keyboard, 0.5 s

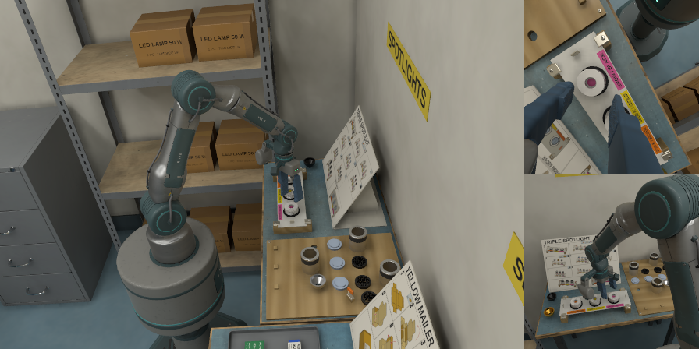R -23 1093 1344, -5 100 -7, -67 2 74, 58. Base. Camera 1183, -6 60 80, 99 10 0

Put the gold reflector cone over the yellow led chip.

> a5 r1 w105 i2 q18
